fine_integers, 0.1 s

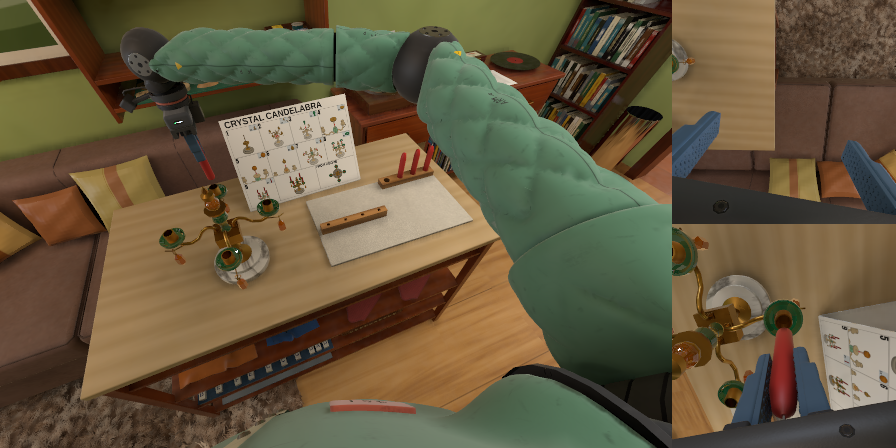R 733 189 309, -4 -1 -100, 97 24 -4, 19. L 538 599 556, 0 0 -100, 0 100 0, 110. Base. Head -9 50. Camera 138 -61 700, 63 -8 -78, -16 -99 -3
73323,18869,30922,-19251,-24549,492,1876,53841,59864,55626,43,-31393,-1,11000,0,0,0,-1630,8750

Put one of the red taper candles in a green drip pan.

73164,19482,30755,-19241,-24547,450,11,53727,59907,55694,75,-31403,1,11000,-2,1,0,-1626,8750
